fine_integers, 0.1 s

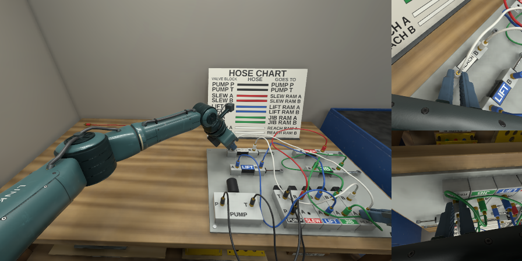R 347 -432 937, 61 10 -79, -19 98 -2, 10. L 609 -134 943, 30 -53 -79, -87 -49 0, 11. Base. Head 0 34. Camera 115 2 1345, 83 0 -56, 0 -100 0
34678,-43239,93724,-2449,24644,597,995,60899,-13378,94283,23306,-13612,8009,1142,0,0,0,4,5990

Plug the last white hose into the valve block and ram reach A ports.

34707,-43291,93844,-2431,24929,659,6,60919,-13349,94452,23468,-13672,7678,36,6,5,-2,-1,5993
